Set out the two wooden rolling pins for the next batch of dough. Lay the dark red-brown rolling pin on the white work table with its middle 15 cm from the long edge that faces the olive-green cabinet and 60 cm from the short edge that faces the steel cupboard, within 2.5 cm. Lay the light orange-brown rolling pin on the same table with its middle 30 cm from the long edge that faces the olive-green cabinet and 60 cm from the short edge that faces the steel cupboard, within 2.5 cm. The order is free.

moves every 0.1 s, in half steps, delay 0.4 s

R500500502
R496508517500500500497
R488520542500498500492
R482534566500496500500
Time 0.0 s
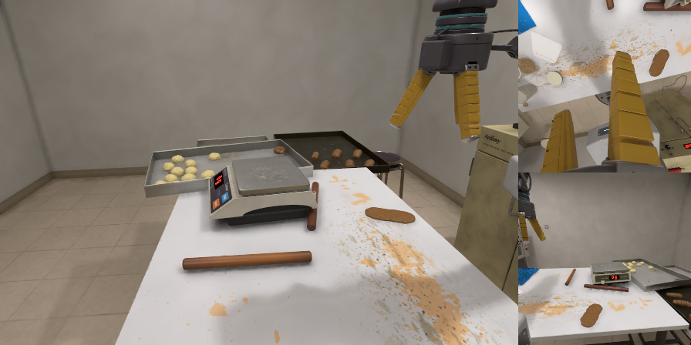C521 R573533376500600500494500600101e630439387

R478544583500494500493
R475548593500494500500
R475548595500492500491
R473548594500492500500
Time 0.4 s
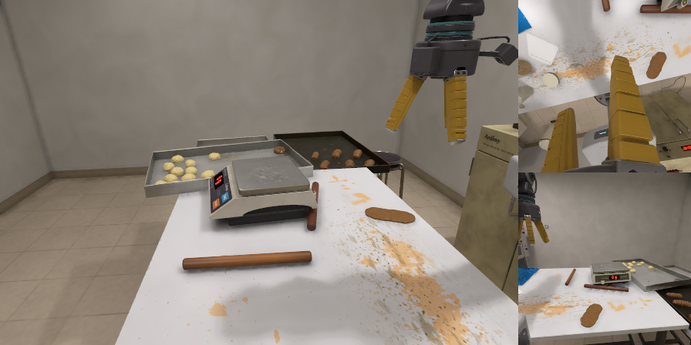C521 R571536382500600500493500600093e628440389

R473550594500492502489
R475550595500492502500
R474548597500492502489
R472548596500492500500
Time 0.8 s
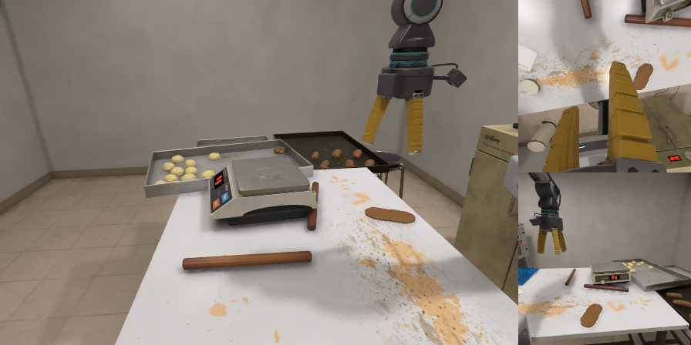C521 R566546402501600500488500599081e619444396

R473550594500492502490
R473550594500492502500
R475548595500490502491
R475548595500490502500
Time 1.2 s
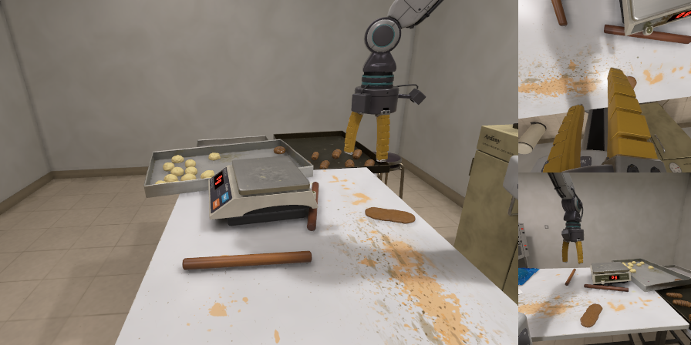C521 R560557423501600500482500598067e610452407

R473550594501492502493
R473550594501494502500
R473552592500494500500
R474554588500494500500
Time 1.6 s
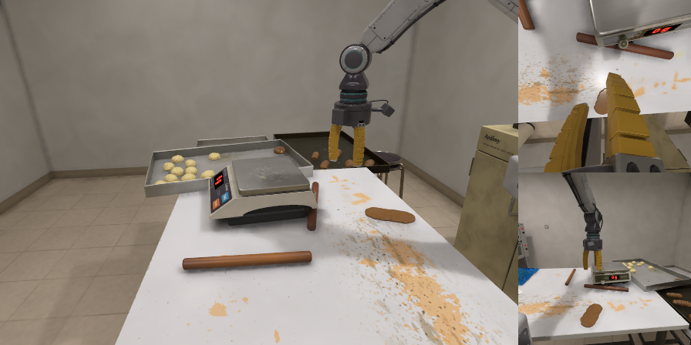C521 R555568444501600500475501597055e602464420

R475558586501494502500
R480556573
R485548554
R490532533
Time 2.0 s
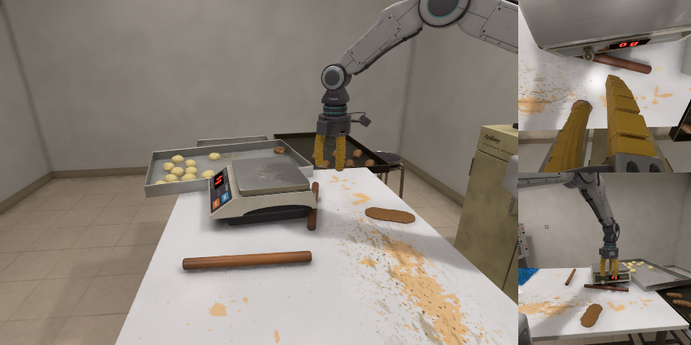C521 R549580464501600499470501595050e596480433

R494516515
R497506505
hold
hold
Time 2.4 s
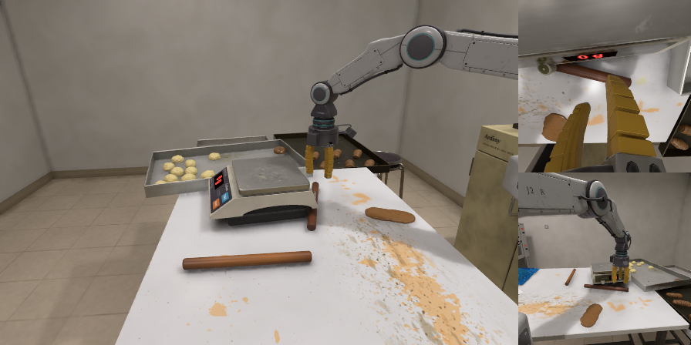C521 R545591478501600500468501595050e594501442

hold
hold
R500502502
R496524507
R493550513
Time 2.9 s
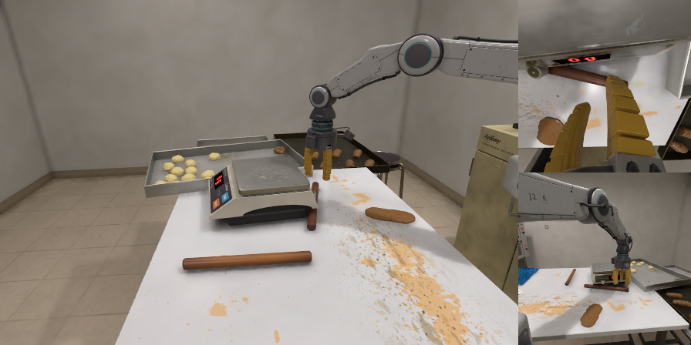C521 R545592480500600500468500595050e594505443

R493562511
R496558507500500500460
R499540504500500500460
R500522500500500500460
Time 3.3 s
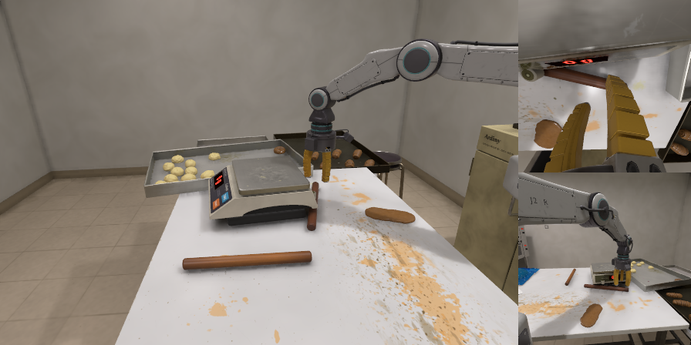C521 R544596481500600500468500595050e593508444

R500508500
R500502498500500500460
R500500500500500500460
hold
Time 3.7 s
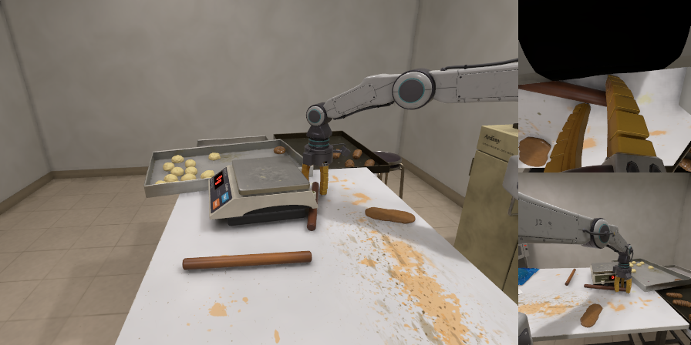C521 R543607482500600500468500595050e593524444

hold
hold
hold
hold
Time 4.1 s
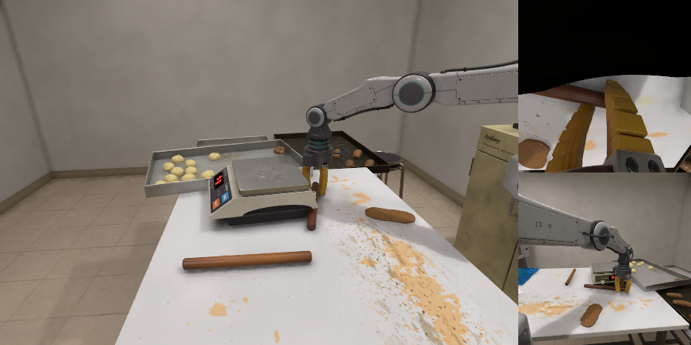C521 R543607482500600500468500595034e593526444

R509502490
R519502480
R528500470
R534496463500500500500
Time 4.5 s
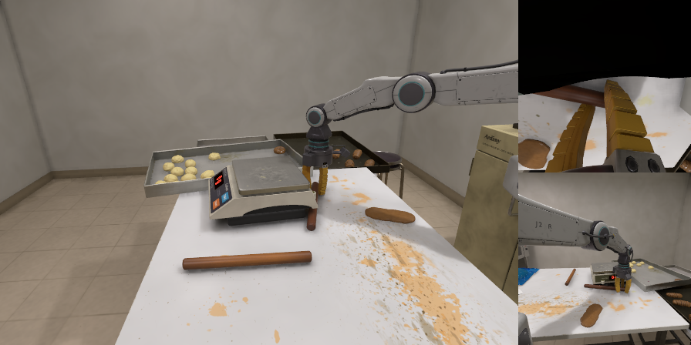C521 R543607482500600500468500595033e593526444

R542478455
R546456447
R543450432498496500500
R539462415499492498500
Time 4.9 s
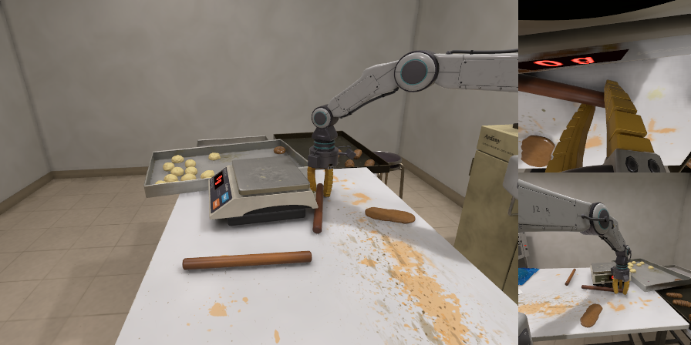C521 R548607478500600500468500595032e593514444

R534478403499488498500
R531492398499486498500
R532500397499486498500
R532500397500486498500
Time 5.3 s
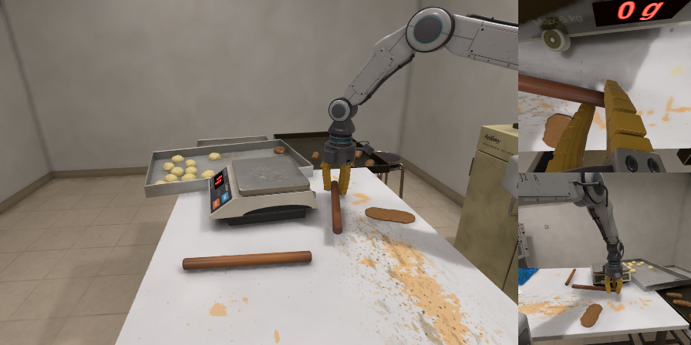C521 R557599465499600501466499594032e595492440

R529498398500484500500
R529500398500484498500
R528504402499486498500
R527506408500490498500
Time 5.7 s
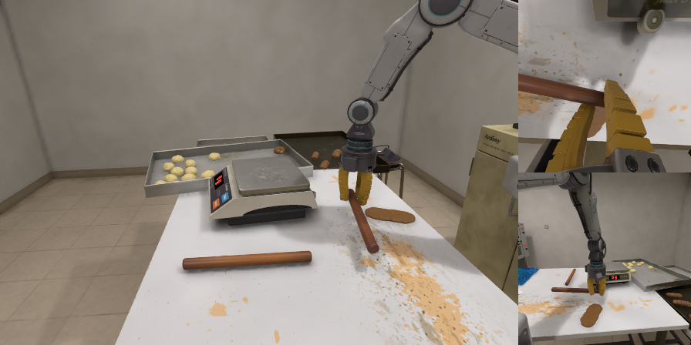C521 R564597442500600500457500590032e594480429

R523512423500492500500
R518516445
R511510472
hold
